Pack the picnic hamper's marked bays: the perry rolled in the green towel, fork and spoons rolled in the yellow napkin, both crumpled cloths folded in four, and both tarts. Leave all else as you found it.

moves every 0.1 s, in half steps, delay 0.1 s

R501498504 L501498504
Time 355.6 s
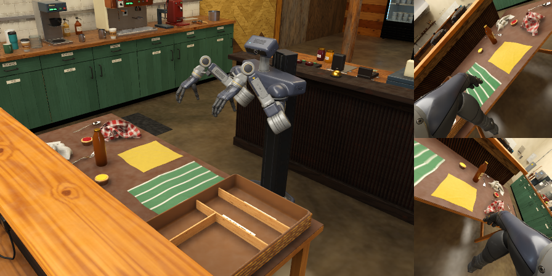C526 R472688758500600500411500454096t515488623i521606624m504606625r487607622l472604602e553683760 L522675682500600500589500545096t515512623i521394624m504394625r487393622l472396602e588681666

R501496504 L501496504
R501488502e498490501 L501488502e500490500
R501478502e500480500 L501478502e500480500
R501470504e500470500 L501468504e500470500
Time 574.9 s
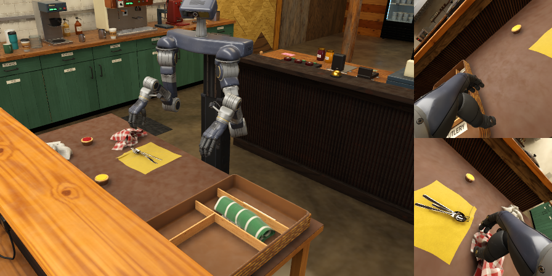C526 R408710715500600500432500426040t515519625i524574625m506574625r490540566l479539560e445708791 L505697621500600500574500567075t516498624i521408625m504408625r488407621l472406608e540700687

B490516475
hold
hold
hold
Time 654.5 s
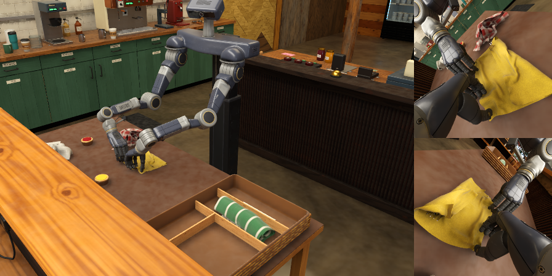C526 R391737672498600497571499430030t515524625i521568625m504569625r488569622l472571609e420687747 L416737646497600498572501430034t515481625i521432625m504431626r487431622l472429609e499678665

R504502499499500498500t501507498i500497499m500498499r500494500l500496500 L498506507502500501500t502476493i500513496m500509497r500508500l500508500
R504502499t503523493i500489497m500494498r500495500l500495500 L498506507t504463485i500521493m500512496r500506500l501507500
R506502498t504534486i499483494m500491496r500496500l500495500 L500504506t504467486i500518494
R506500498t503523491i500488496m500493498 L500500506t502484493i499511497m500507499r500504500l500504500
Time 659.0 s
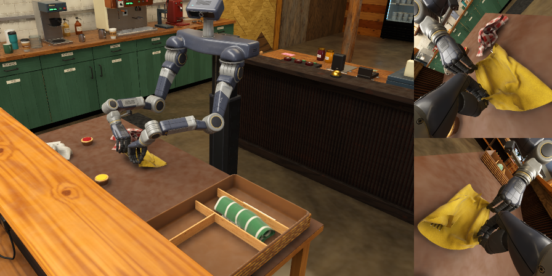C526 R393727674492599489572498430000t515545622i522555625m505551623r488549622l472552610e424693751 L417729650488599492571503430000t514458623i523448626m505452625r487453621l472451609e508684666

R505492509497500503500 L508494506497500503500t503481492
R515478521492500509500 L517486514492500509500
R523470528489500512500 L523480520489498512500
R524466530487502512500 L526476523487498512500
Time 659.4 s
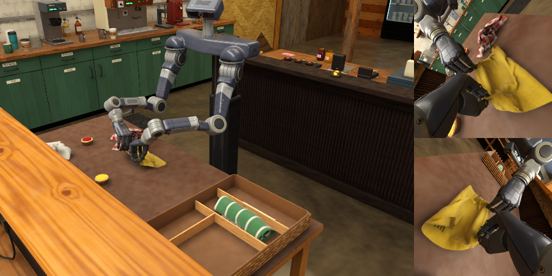C526 R395724676488598485572498430000t515545622i522555626m505551623r488549622l472552610e427695754 L419727651484598488571503430000t515458623i525449626m505451625r487453621l472451609e512687667

R524472532487502512500 L526480523487500512500
R527482534486500515500 L528490525485500513500
R529488535484500515500 L530494529484500515500m500504498
R530490537484500515500 L531492528484500515500
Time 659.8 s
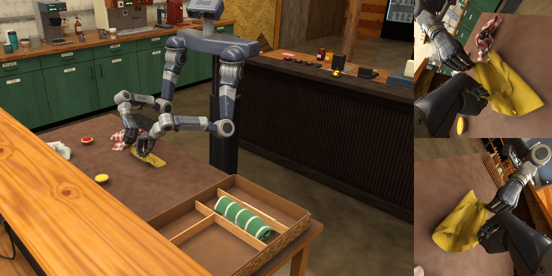C526 R400719683477594474571498430000t515545622i522556626m505551623r488549622l472552610e434702763 L424723656474594477572502430000t514455622i525448626m505453624r487453621l472451609e521694673

R530494537486500515500m500497499 L531496528486500515500
R529502535488500514500 L530506529485500513500m500505498
R526510532487500512500 L529512527487500512500i494514494
R526512530487500512500m500497499 L527514527487500512500
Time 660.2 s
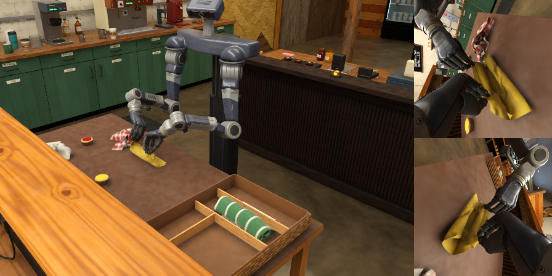C526 R408719691466586462572498430000t515545622i522556626m505551623r488549622l472552610e447708778 L431723663463586466571503430000t514454622i524448626m504453625r487453621l472451609e532704691

R525514528489500512500 L527514525489500512500i496515494
R522518525491502511500l500499500 L522516523490500509500
R519520521490502509500 L518520519490500509500i498517493
R517522520490500509500 L518520518490498509500
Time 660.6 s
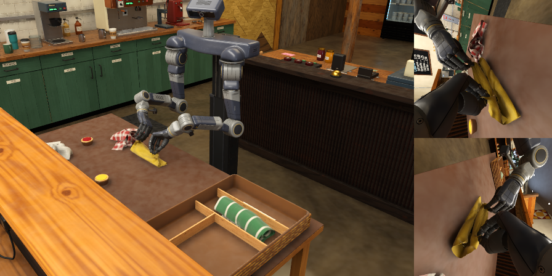C526 R412721695459580457571498430000t515545622i522556626m504551624r488549622l472551610e454709787 L435726667456580459571503430000t514454622i524448626m503453625r487453621l472451609e535707704

R513516517492500509500 L515514514492498507500t503485493m501505497
R507506508 Lt503484493m501506497
Li493514494
hold
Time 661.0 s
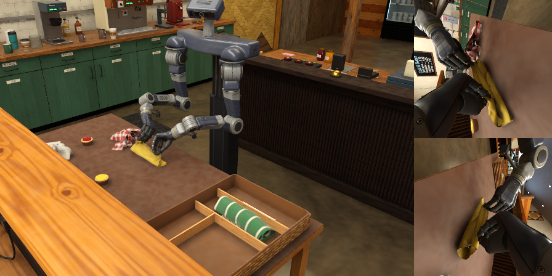C526 R414724698456576453571498430000t515545622i522556626m504551623r488549622l472551610e459708795 L437729669453576455572503430000t514453621i527449626m503453625r487453621l472451609e535708718

hold
Li496516493
hold
R504502505 L504502505498500501500
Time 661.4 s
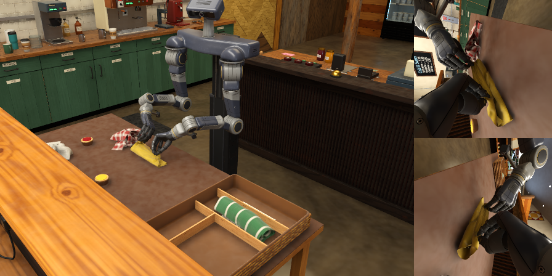C526 R414724697456577453571498430000t515545622i522556626m504551623r488549622l472551610e459708794 L437729669454577455572503430000t513453621i525448626m503452625r487453621l472451609e535708717

R509510510497500503500 L509508510497500503500
R512516513494500506500 L514512512494500506500
R515516514494500506500 L517512516494500506500
R514516512494500506500 L515514514494500506500
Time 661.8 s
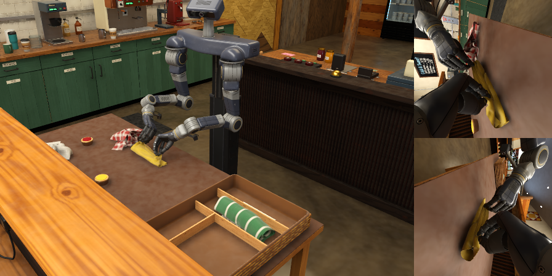C526 R416727700454573451571498430000t515545622i522556626m504551623r488549622l472551610e463707800 L440731672451573453571503430000t514453622i526449626m503453625r487453621l472451609e534708728

R512518511494500506500 L512514513494500506500e488488556
R509522510494500506500 L512514511494500506500
R509522508494500506500 L511514509494500506500
R507518508494500506500 L509514510495500506500
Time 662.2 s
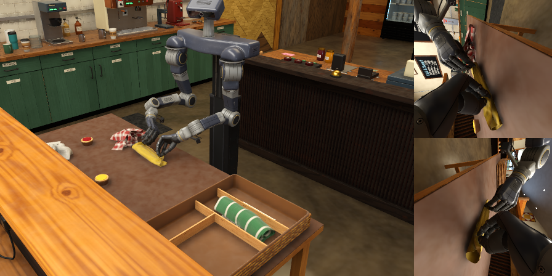C526 R417731701451569447571498430000t515545622i522556626m504551623r488549622l472551610e467705804 L442734673448569449571503430000t514453622i526449626m503453625r487453621l472451609e532705737

R504508505 L506506506
Lt503487494i494514494
Lt503489496i494513495m501505498
Lt502495499i495510497m501503499
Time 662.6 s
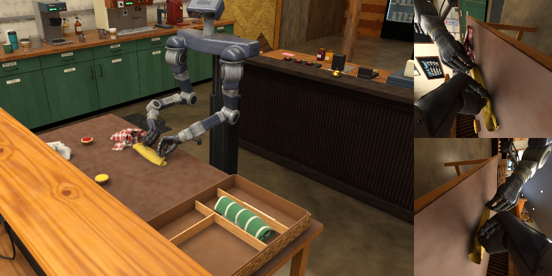C526 R418733702449567446571497430000t515545622i522556626m504551623r488549622l472551609e468704807 L443735674446567449571503430000t514453621i525448626m503453625r487453621l472451609e531704741

Lt503497499
Lt503496499m501504498
Lt503495499m501505498
L500500500t503494498i497511496
Li497512496
L502498499t503493497m501505497
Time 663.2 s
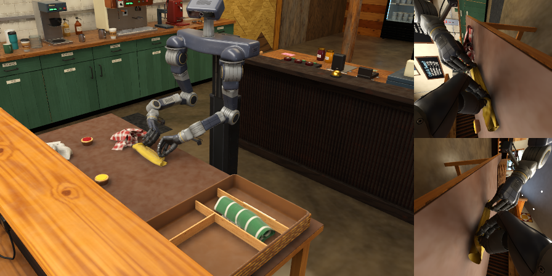C526 R418733702449567446571497430000t515545622i522556626m504551623r488549622l472551609e468704807 L442735674447567449571503430000t513454622i523447626m504452626r487453621l472451609e531704741

Li497512495
Lt503492497i497513495
hold
R501500504t502508496i499492496m500502500r499504501l499505501 Lt503498499i498507497m500499498r500495501l499495501
R499500504t501490501i499506499m499513502r499515501l498512501 L506500498t502514502i498491500m500490500r499482502l498487501
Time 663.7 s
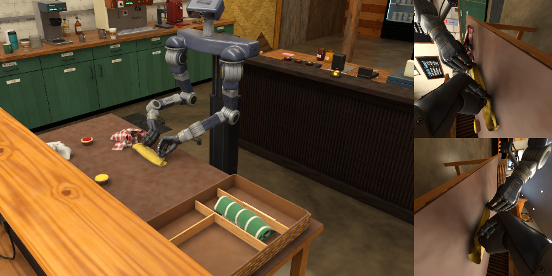C526 R418733702449567446571497430000t515546622i522556626m504552624r488550622l472552610e468704807 L442735674447567449571503430000t513453622i523447626m504452626r487452621l472450610e531704741

R498500507t500475503i499518500m500519502r500527501l500524500 L508500498t502527502i499481500m499479500r499472502l499475500
R498500507t500472503i499519500m500520501r501520500l501521499 L506498498t502530503i499479499m500478501r500481500l501480500
R497500505m500513500r501509498 L506498498t500518501i499484499m501486500r501492498l501487499
R497500505t500492500r500504499l501506499 L506500498t500507500i499493499m501491499r501495498l502492499
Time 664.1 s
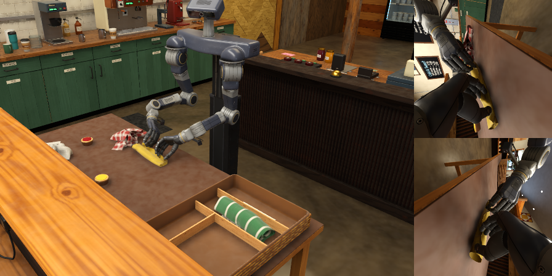C526 R417733703449567446571497430036t515522624i521573625m504572625r488574623l472575610e469704807 L443735673447567449571503430035t515479624i522428626m503431626r487428623l471427610e531704741

R500500506r500503499 L506500498l501495499
R500500506m500501500 L506498498
R497500505 L506498498
R497500505 L506500498
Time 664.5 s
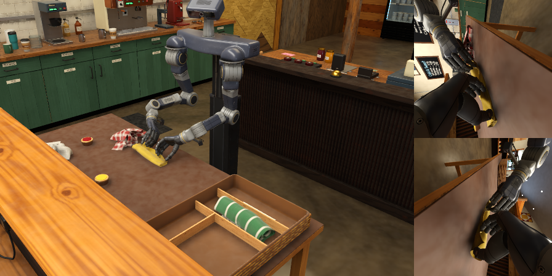C526 R416733704449567446571497430044t515517624i521576625m504576625r488577621l472578609e469704807 L445735673447567449571503430044t515483624i521424625m504424625r487424621l472421609e531704741

R498500507 L506500498
R500500506 L506498498
R504500507503500497500 L507496504501500498500
R512500511508500493500 L512496511506500492500
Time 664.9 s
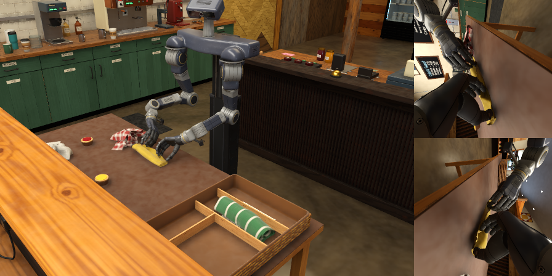C526 R416734705450567446571497430044t515517624i521576625m504576625r488577621l472578609e469704807 L445735672447567449571503430044t515483624i521424625m504424625r487424621l472421609e531704741

R516500512510500493500 L512496517510500491500
R518500511510500491500 L512496517510500491500
R513500509 L510496512506500494500
hold
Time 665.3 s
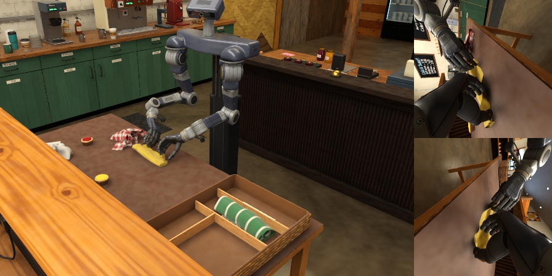C526 R419734707454574451571498430044t515517624i521576625m504576625r488577621l472578609e469704807 L448735676452574453571503430044t515483624i521424625m504424625r487424621l472421609e531704741

hold
hold
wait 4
R507488508508500491500t500494500i500507500m500507500r500507500l501505500 L510492512508500491500t500506500i500494500m500493500r500493500l500494500
R511476515516500483500 L518484519516500485500t500513500i500487500m500486500r500486500l500489500
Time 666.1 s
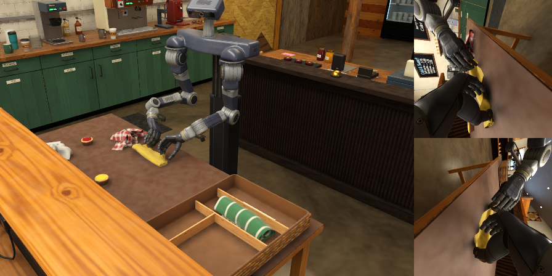C526 R420734708455575452571498430044t515517624i521577625m504577625r488577621l473579609e469704807 L448735676453575454572503430044t515483624i521424625m504424625r487423621l472421609e531704741

R499462519518504482500t500495500i500505500r500505500l500505500 L511472515518492484500t500512500i500488500
R487452519518510482500l499503500 L500464508518482484500
R482448518516514483500 L495460504516478485500l500498499
R482450518516514485500l500501500 L492460502517478487500
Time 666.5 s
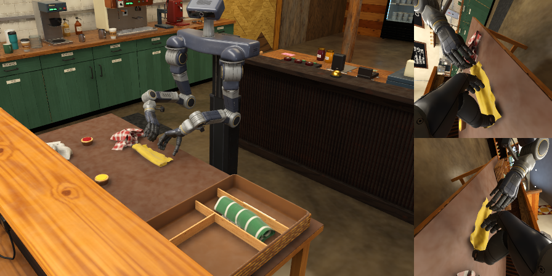C526 R419725712464586464567497426057t515511624i521583625m504583625r488583621l472585609e465706801 L450728679466586462578503437070t515495624i521411625m504411625r487410621l472410609e533706735

R482462518512514486500 L487472504516476491500
R478476517507514489500 L482486503513474494500
R478484517505514490500 L480490504511474497500
R479484519505516490500 L480490502511472497500
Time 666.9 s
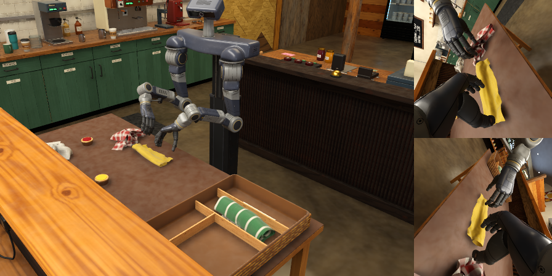C526 R414718716470592475559498419057t515511624i521583625m504583625r488583621l473586609e460708794 L447724679479592466588503453071t515496624i521411625m504410625r487410621l473412610e535708724

R478484517505516490500 L479492500511472497500
R478484517505516490500 L479492500512474498500
R478484517508514491500 L482492501512474498500e502498443
R478484517508514491500 L482492501511472497500e499496440
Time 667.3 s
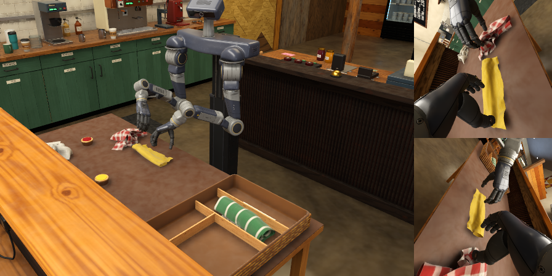C526 R409715720475595483548497412057t515511624i521583625m504583625r488583621l473586609e457708789 L443722679488595472596504473071t515496624i521411625m504410625r487410621l473412610e535708713

R478484517505516490500 L481492499511472497500
R476484518505516490500 L480490502511474497500
R477484520505514490500 L479490500510474497500
R479484519505514490500 L479492500510474499500
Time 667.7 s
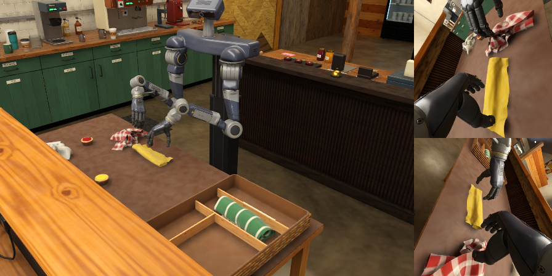C526 R404712724480598490537498407057t515511624i521583625m504583625r488583621l473586609e452708784 L438720679496598478600502493071t515496624i521411625m504410625r487410621l473412610e534707700

R478486517507516489500 L482492501512474498500
R476486518507516489500 L482492501511472497500
R474486518504516493500 L480496502508472500500
R472490519501518496500 L480502504507472502500
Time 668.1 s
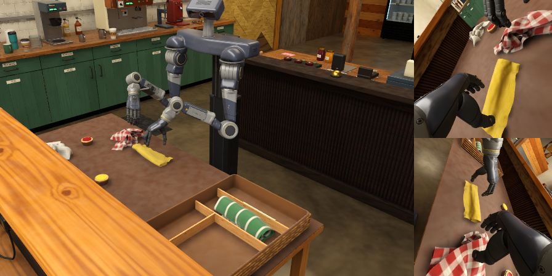C526 R399709728487599496526500403057t515511624i521583625m504583625r488583621l473586609e446708779 L434719680502599486599500515071t515496624i521411625m504410625r487410621l473412610e528704692

R472492519500518494500 L481506506505472503500
R472492519500518494500 L481504506505472503500
R472492519501518496500 L481504506506472505500
R472490519501518496500 L481506506506472505500
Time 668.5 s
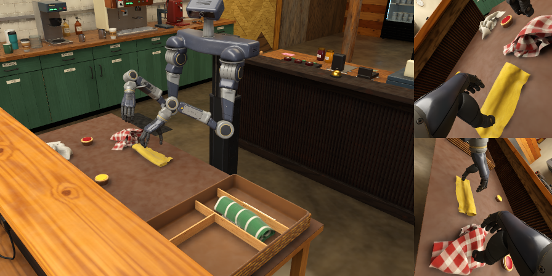C526 R392707732492600498512499401057t515511624i521583625m504583625r488583621l473586609e443707777 L429720681503600491593501536071t515496624i521411625m504410625r487410621l473412610e523703690

R472490519500520494500 L481506506505472503500
R472492519500520494500 L480504504505472503500
R472492519501518496500 L480504504505472503500
R472492519501518496500e483494484 L483506505505472503500
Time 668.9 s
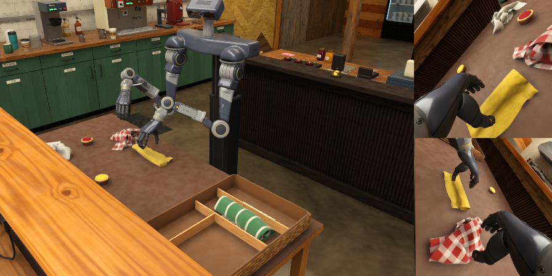C526 R385705736496600499497499400057t515511624i521583625m504583625r488583621l473586609e439706775 L424722682502600496583501555071t515496624i521411625m504410625r487410621l473412610e518702689

R472492519500518494500 L483506505505472503500
R476492518500516494500 L483504505505474503500
R486494510501510498500 L489500503503484503500
R497496503500504500500
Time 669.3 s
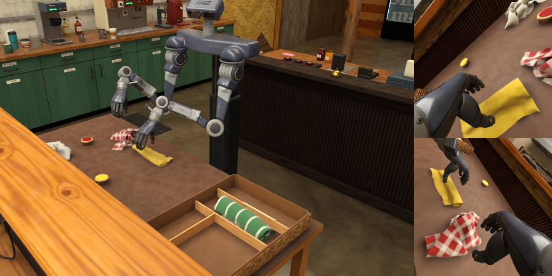C526 R379704740501600500484500401057t515511624i521583625m504583625r488583621l473586609e435705772 L420723683500600500571500571071t515496624i521411625m504410625r487410621l473412610e511701689

L504500499
hold
hold
R502500501
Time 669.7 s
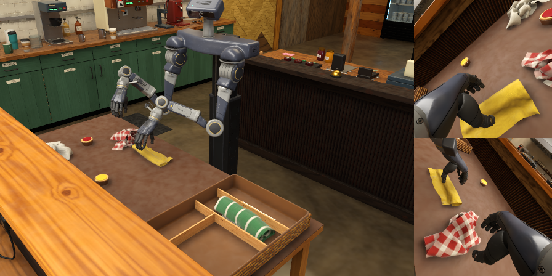C526 R379704740500600500484500401057t515511624i521583625m504583625r488583621l473586609e434704772 L420723683500600500570500571071t515496624i521411625m504410625r487410621l473412610e511700689

L502500501
hold
hold
L502516501
L502532501
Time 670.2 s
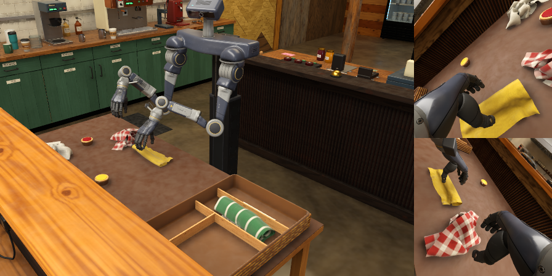C526 R379704740500600500484500401057t515511624i521583625m504583625r488583621l473586609e434704772 L420723683500600500570500571071t515496624i521411625m504410625r487410621l473412610e511700689

L502536501e511504503
L502534501
L502530501
L502522501
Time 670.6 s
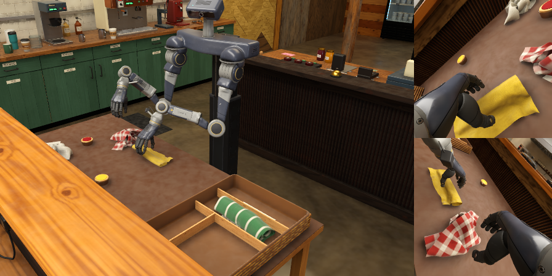C526 R379704740500600500484500401057t515511624i521583625m504583625r488583621l473586609e434704772 L420731683500600500570500571071t515496624i521411625m504410625r487410621l473412610e514702690

L502518501
L502518501
hold
L502502499
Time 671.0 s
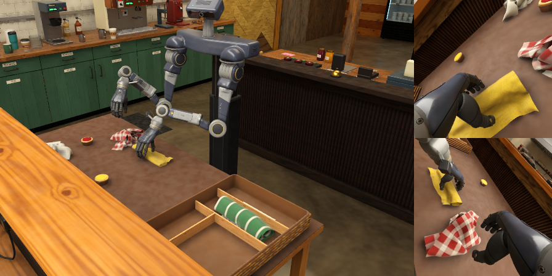C526 R379704740500600500484500401057t515511624i521583625m504583625r488583621l473586609e434704772 L420736683500600500570500571071t515496624i521411625m504410625r487410621l473412610e515703692

L502500499
hold
Lt500495500i500504500m500504500r500505500l500501500
Lt500487500i500512500m500512500r500513500l500509500
Li500512500m500512500r500513500
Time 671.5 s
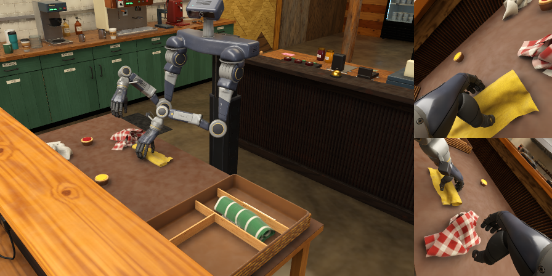C526 R379704740500600500484500401057t515511624i521583625m504583625r488583621l473586609e434704772 L420736683500600500570500571065t515493624i521413625m504413625r487413621l473415610e515703692

Lt500489500i500512500m500512500r500512500l499506499
Lt500490500i500512500m500511500r500511500l499507499
Lt500491500i500505500m500506500r500505500l500509499
Lt500497500i500505500m500504500r500505500l500503500
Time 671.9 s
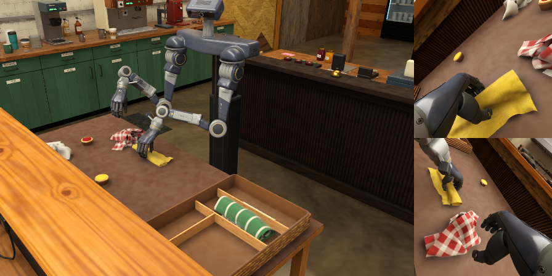C526 R379704740500600500484500401057t515511624i521583625m504583625r488583621l473586609e434704772 L420736683500600500570500571032t515477624i521430625m504430625r487430621l473427609e515703692

Lt500497500m500503500l500503500
Lt500495499i500504499m500501500r500506500l500505500
Lt501484496i499509498m500504499r500505500l500507500
Lt502476492i499513496m500507498r500505500l500505500
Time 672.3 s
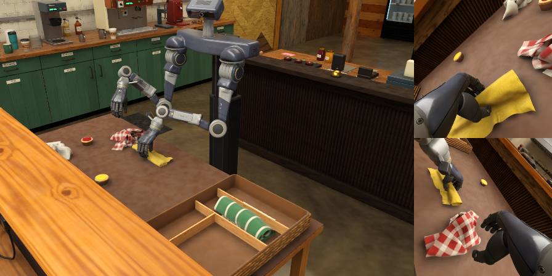C526 R379704740500600500484500401057t515511624i521583625m504583625r488583621l473586609e434704772 L420736683500600500570500571025t515473624i521434625m504432625r487434621l473432609e515703692

Lt502484495i500509498m500506499l500503500
Lt500495499i500504500r500503500l500503500
Lt499504502i500501501m500500501r500503500l500503500
Lt499505503i500500501m500500501r500504500l500504500
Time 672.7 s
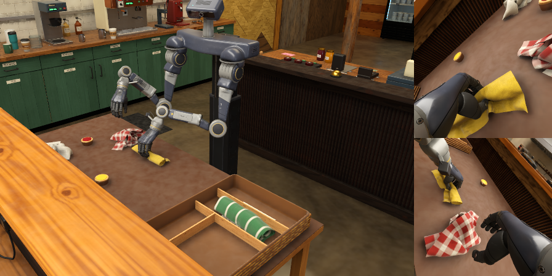C526 R379704740500600500484500401057t515511624i521583625m504583625r488583621l473586609e434704772 L420736683500600500570500571003t516458620i521442624m504438624r487438622l472437609e515703692

Lt499505502r500504500
Lt500504501m500501500l500503500
Lt500503501r500503500
L502496501t500502501i500499500
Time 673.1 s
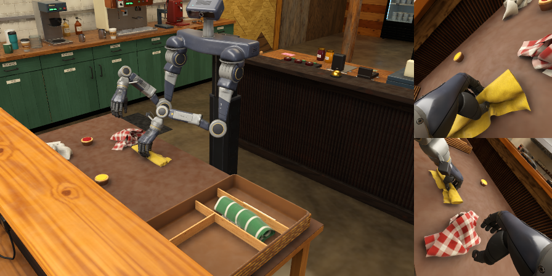C526 R379704740500600500484500401057t515511624i521583625m504583625r488583621l473586609e434704772 L420736683500600500570500571010t515465623i521441625m504438625r487442622l472441609e515703692

Lt500502501l500501500
Lm500500501
Lt500501500
hold
